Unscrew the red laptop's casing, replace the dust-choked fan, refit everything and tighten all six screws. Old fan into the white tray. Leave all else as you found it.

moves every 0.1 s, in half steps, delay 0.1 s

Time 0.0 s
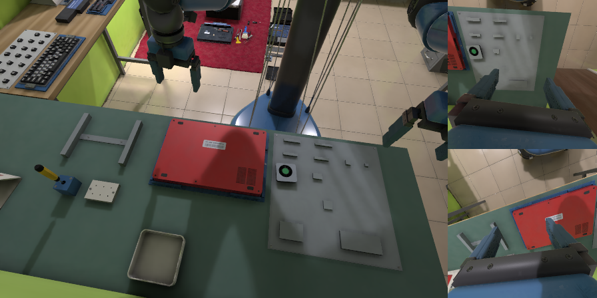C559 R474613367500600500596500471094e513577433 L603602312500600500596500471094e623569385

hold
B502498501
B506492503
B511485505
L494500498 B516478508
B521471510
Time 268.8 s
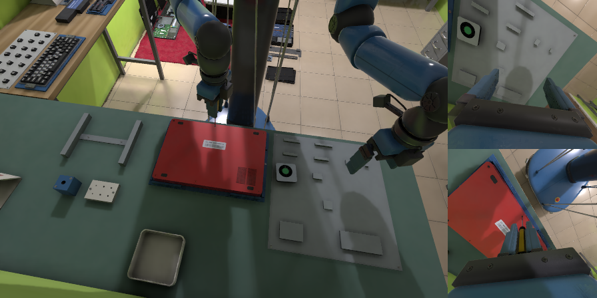C559 R498634360500600500567500574018e472586435 L594626313500600500599500515094e583582391

R498500499500610500500
R498500499500610500500
R500500500500610500500
R500500500500608500500
R500498500498608499500
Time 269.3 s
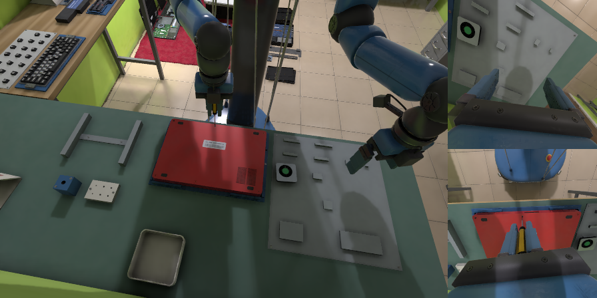C559 R498634360500600500598500479018e472586435 L594626313500600500599500515094e583582391

R499498502498610499500
R499500502500610500500
R500500500500608500500
R500500500500608500500
R499500502500610500500
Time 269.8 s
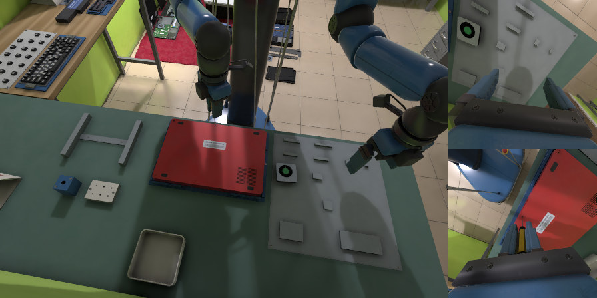C559 R498634360500600500532500405018e472586435 L594626313500600500599500515094e583582391

R499498502500610500500
R500498500498608499500
R500500500498610499500
R499502502500610500500
R501502503500602500500
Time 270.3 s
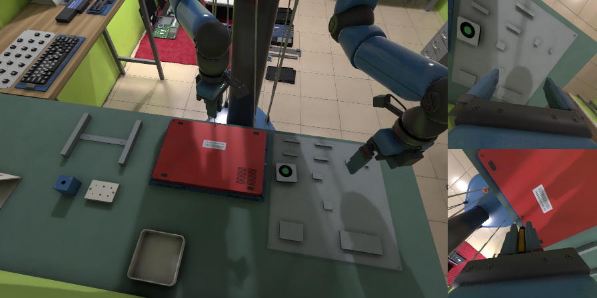C559 R498634360500600500433500425018e472586435 L594626313500600500599500515094e583582391

R502504501500562500500
R500506500500514500500
R500504500500458500500
R498504499500412500500
R498504499500392500500
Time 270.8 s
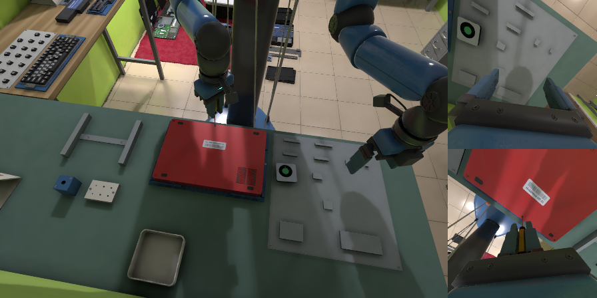C559 R498635360500600500438499422018e472586435 L595626313500600500599500515094e583582391

R500504500500388500500
R500504500500388500500
R501504498500388500500
R501504498500388500500
R500504500500388500500
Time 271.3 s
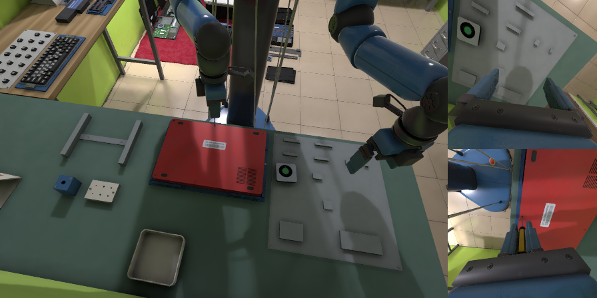C559 R498635360500600499536500407018e472586435 L594626313500600500599500515094e583582391

R500504500500390500500
R500504500500388500500
R500504500502388501500
R502504501502388501500
R502504501500388500500
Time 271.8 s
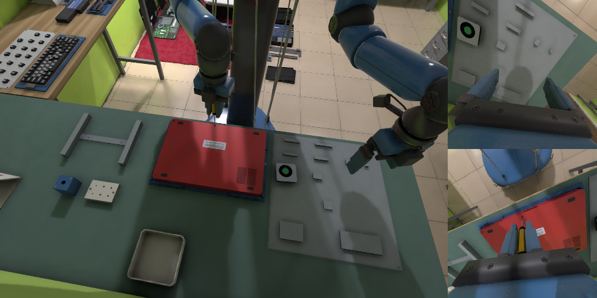C559 R498635360500600499596500474018e472586435 L595626313500600500599500515094e583582391

R500504500500388500500
R500504500502388501500
R500504500502388501500
R499504502500388500500
R499504502500390500500
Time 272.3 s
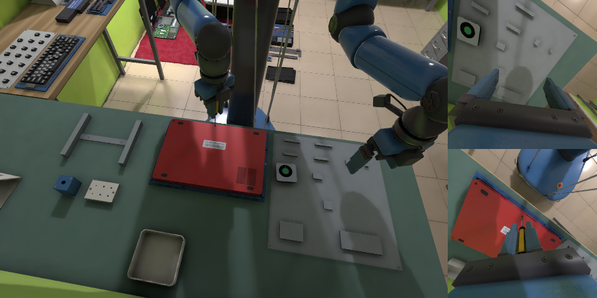C559 R498635360500600500571501571018e472586435 L595626313500600500599500515094e583582391

R499504502500390500500
R501504503502388501500
R501504503502388501500
R499504502500388500500
R499504502500388500500
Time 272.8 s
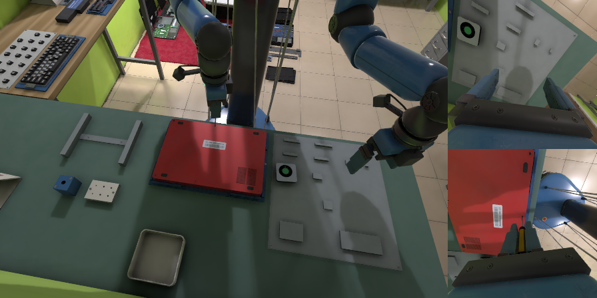C559 R499635360500600499465501594018e472586435 L595626313500600500599500515094e583582391

R499504502500388500500
R499504502502388501500
R497504501502388501500
R497504501500388500500
R499504502500396500500
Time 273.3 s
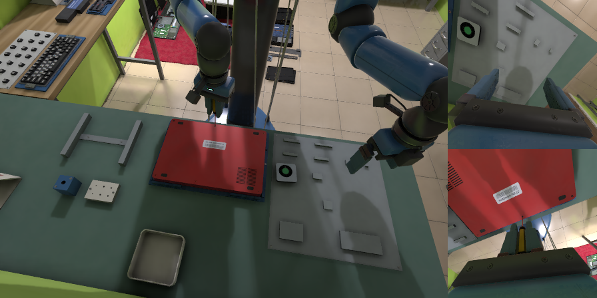C559 R498635360500600500401500517018e472586435 L595626313500600500599500515094e583582391

R499504502500434500500
hold
hold
hold
R500498500
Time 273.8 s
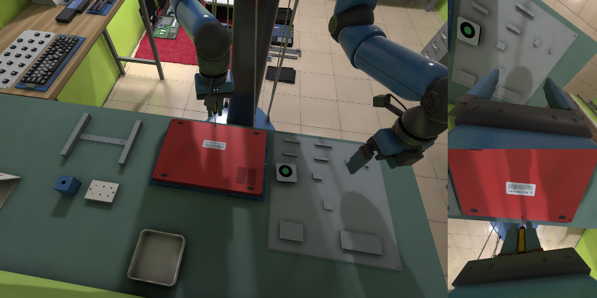C559 R498635360500600500401500489018e472586435 L594626313500600500599500515094e583582391

R500494500
R500488500
R500486500
R499484502
R500484504
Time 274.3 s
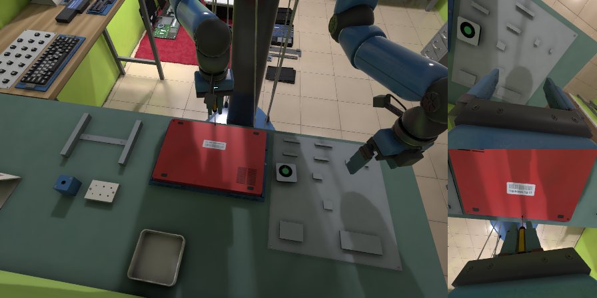C559 R498632360500600500401500488018e472586435 L594626313500600500599500515094e583582390

R500488504
hold
R500500500
hold
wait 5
R484500491500518500500
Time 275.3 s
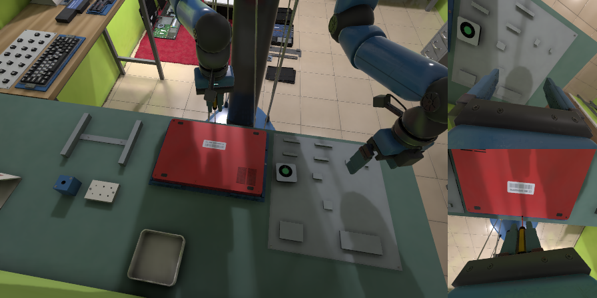C559 R498630361500600500401500488018e472586435 L594626313500600500599500515094e583582391

R465500480500538500500
R449500467500554500500
R438500460499566502500
R435500459499572502500
R433500458499574502500
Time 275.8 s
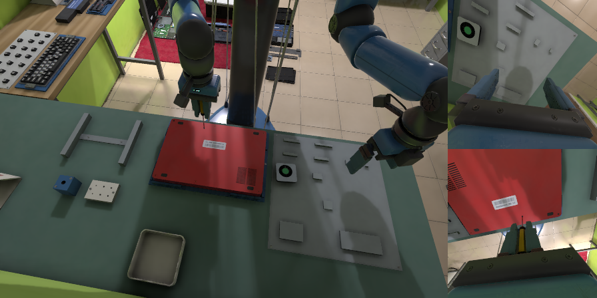C559 R486631353500600500406500534018e473586430 L594626313500600500599500515094e583582391

R433498458499574502500
R433498458499574502500
R433500458500574500500
R433500458500574500500
R435498459499572502500
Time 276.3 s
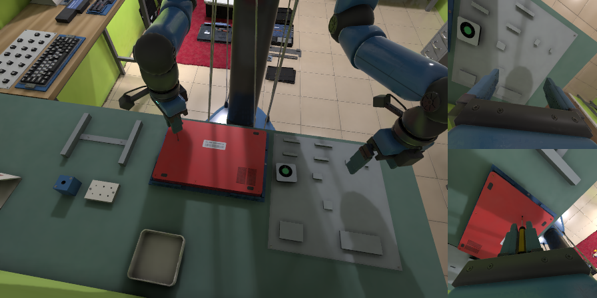C559 R468631341501600500451500587018e472585419 L595626313500600500599500515094e583582391

R435498457499572502500
R433498458499574502500
R433498458500574500500
R435498459500572500500
R433500458499572502500
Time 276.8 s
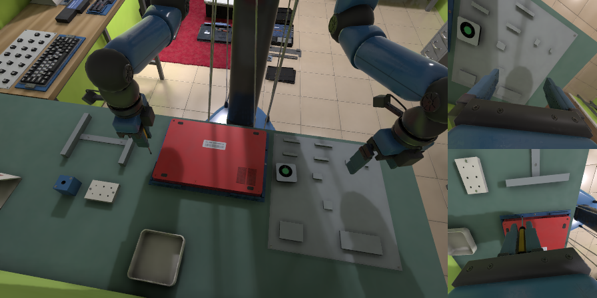C559 R449631330500600500520500598018e466582405 L595626313500600500599500515094e583582391

R433500458499574502500
R435498459500574500500
R435498459500574500500
R433500458499574502500
R435504459499572502500
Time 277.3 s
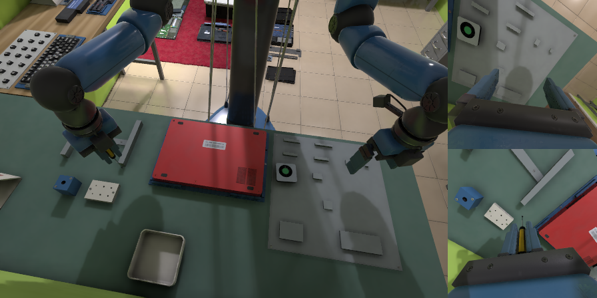C559 R433631319500600500574500567018e459576394 L594626313500600500599500515094e583582391

R438508460497570501500
R446512468497560501500
R460510475500546500500
R479504487500526500500
hold
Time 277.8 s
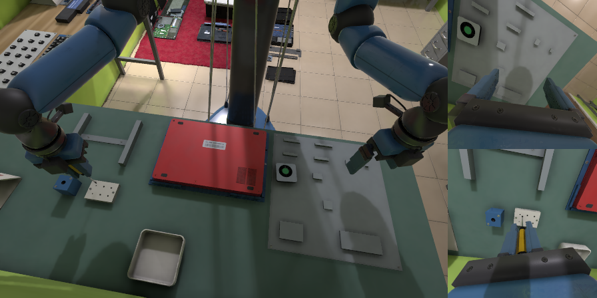C559 R417633309500600500599500511018e449566381 L594626313500600500599500515094e583582391

hold
hold
R500500500500500500500
hold
hold
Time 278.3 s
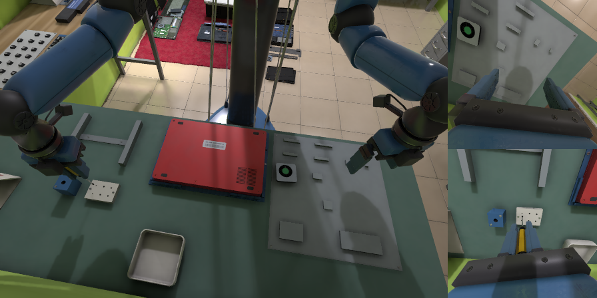C559 R416634309500600500600500510018e449566381 L595626313500600500599500515094e583582391

hold
R500504504
R501510507
R500510506
R499508502
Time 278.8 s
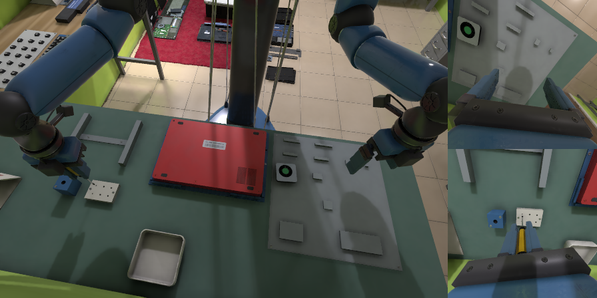C559 R416635310500600500600500510018e449567382 L594626313500600500599500515094e583582391

R500508500
hold
R500502500
R500502500
R499502502
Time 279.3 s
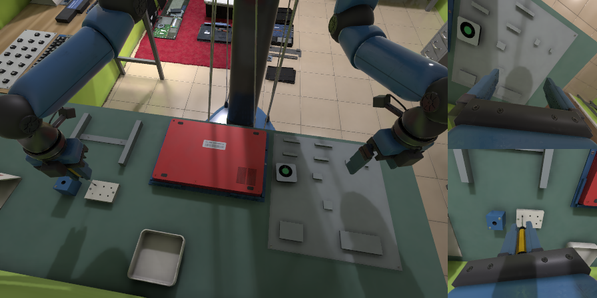C559 R416637310500600500600500510018e449567382 L594626313500600500599500515094e583582391

R499502502
R500502500
hold
hold
hold
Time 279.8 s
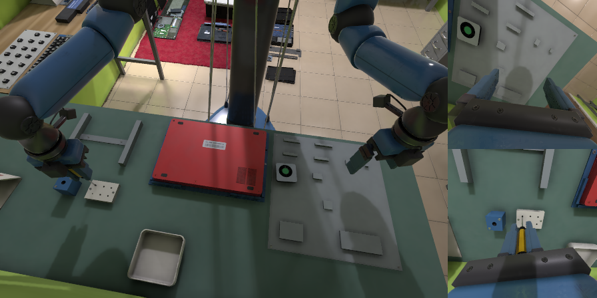C559 R416637310500600500600500510018e449566381 L594626313500600500599500515094e583582391

R502502501
R500504500
R500504500
R500502500
R502502501
